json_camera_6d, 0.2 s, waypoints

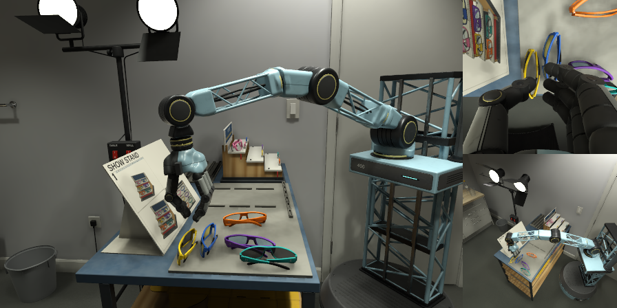R -109 156 808, 12 97 21, 99 -10 -13, 11, tips 0 -18 176, 30 16 178, 0 16 178, -30 17 178. Base. Camera 452, -3 -98 -22
{"arm": {"position": [-0.109, 0.156, 0.808], "rotation": [0.106, -0.220, 0.970, 0.987, -0.096, -0.130], "gripper": 0.011, "thumb": [0.000, -0.018, 0.176], "index": [0.030, 0.016, 0.178], "middle": [0.000, 0.016, 0.178], "ring": [-0.030, 0.017, 0.178]}, "base": [0.000, 0.000, 0.000]}

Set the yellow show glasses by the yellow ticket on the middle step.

{"arm": {"position": [-0.110, 0.156, 0.808], "rotation": [0.107, -0.220, 0.970, 0.987, -0.096, -0.130], "gripper": 0.011, "thumb": [0.000, -0.018, 0.176], "index": [0.030, 0.016, 0.178], "middle": [0.000, 0.015, 0.178], "ring": [-0.030, 0.017, 0.178]}, "base": [0.016, 0.000, 0.002]}
